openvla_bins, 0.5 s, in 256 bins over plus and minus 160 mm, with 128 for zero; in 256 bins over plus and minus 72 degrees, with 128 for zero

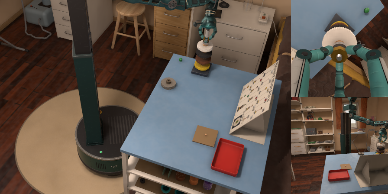R 376 -362 2203, -1 71 70, 19 -69 70, 31, tips 0 -24 152, 21 12 152, -21 12 152. Base. Camera 1545, 1 -71 -70

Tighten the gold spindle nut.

129 128 129 129 86 86 72 128 119 130 136 133 130 119 133 130 128 128 128
